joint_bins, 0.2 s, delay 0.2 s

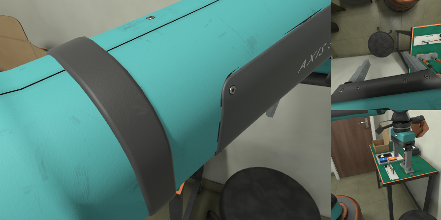R joints 35 2 84 0 94 -36, 564 -351 288, 0 0 -100, -2 100 0, 94. Camera 238 -217 582, 67 21 -71, 27 -96 -3

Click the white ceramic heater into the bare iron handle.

116 123 139 128 122 113 162
